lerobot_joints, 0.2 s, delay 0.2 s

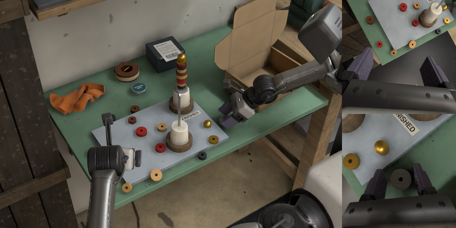R joints 90 31 -116 91 -91 19 2, 607 -55 828, 35 61 -71, 87 -50 0, 55. L joints 92 87 -86 118 -82 50 -7, 484 395 1018, 57 -42 -71, -59 -81 0, 94. Torso joints 487. Base. Camera -318 708 1989, 62 -37 -69, -52 -85 -1
{"right_j1.pos": 90.4, "right_j2.pos": 30.7, "right_j3.pos": -116.3, "right_j4.pos": 91.4, "right_j5.pos": -91.3, "right_j6.pos": 18.9, "right_j7.pos": 1.5, "right_grip.pos": 58, "left_j1.pos": 92.3, "left_j2.pos": 86.9, "left_j3.pos": -86.4, "left_j4.pos": 117.5, "left_j5.pos": -81.9, "left_j6.pos": 50.4, "left_j7.pos": -7.1, "left_grip.pos": 100, "t1.pos": 487.3, "forward.pos": 0.0, "left.pos": 0.0, "turn_left.pos": 0.0}

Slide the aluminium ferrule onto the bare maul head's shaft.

{"right_j1.pos": 90.1, "right_j2.pos": 30.5, "right_j3.pos": -116.5, "right_j4.pos": 91.2, "right_j5.pos": -91.9, "right_j6.pos": 18.8, "right_j7.pos": 1.9, "right_grip.pos": 2, "left_j1.pos": 92.3, "left_j2.pos": 86.9, "left_j3.pos": -86.4, "left_j4.pos": 117.5, "left_j5.pos": -81.8, "left_j6.pos": 50.4, "left_j7.pos": -7.1, "left_grip.pos": 100, "t1.pos": 487.3, "forward.pos": 0.0, "left.pos": -0.1, "turn_left.pos": 0.0}
